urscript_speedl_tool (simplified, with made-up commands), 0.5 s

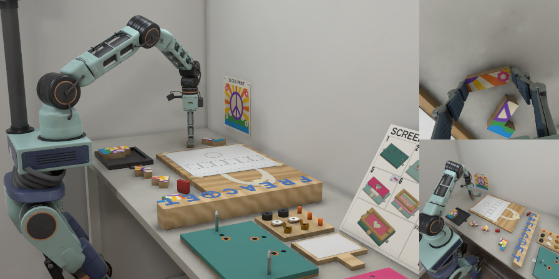R -82 553 2250, 0 100 0, -4 0 100, 82. Base. Camera 586, 0 24 97, 100 1 0

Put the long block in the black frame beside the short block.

speedl(in_tool([0.117, -0.066, -0.090, -0.01, -0.01, -0.20]), a=5)
rq_move(118)
set_base([0.000, 0.000, 0.000])
